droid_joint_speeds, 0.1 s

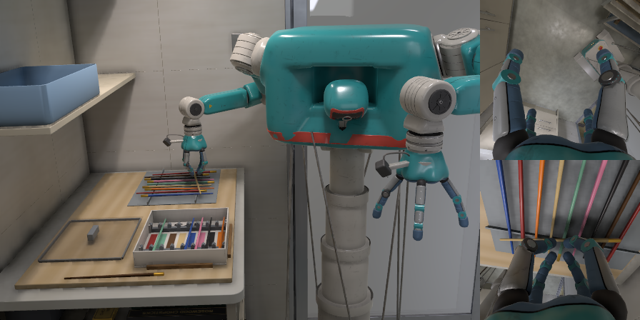R joints -66 10 46 130 -126 86 -28, -72 -516 856, 2 0 -100, -97 25 -2, 20, tips 0 -17 123, 16 0 123, 0 16 123, -16 0 123. L joints 74 47 -67 89 -95 90 -34, 503 204 1011, 0 0 -100, 0 -100 0, 126, tips 0 73 123, 73 0 123, 0 -73 123, -73 0 123. Torso joints 520. Base. Camera 1394 208 1387, -89 -34 -29, -35 94 -4

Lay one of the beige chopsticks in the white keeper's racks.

[0.03, -0.03, -0.01, -0.03, -0.09, 0.00, -0.09, 0.85, 0.000, 0.000, 0.000, 0.000, 0.000, 0.000, 0.000, 0.000, 0.000, 0.000, 0.000, 0.000, 0.01, 0.00, 0.00, 0.01, 0.01, 0.01, 0.01, 0.00, 0.000, 0.000, 0.000, 0.000, 0.000, 0.000, 0.000, 0.000, 0.000, 0.000, 0.000, 0.000, -0.005, 0.000, 0.000, 0.00]
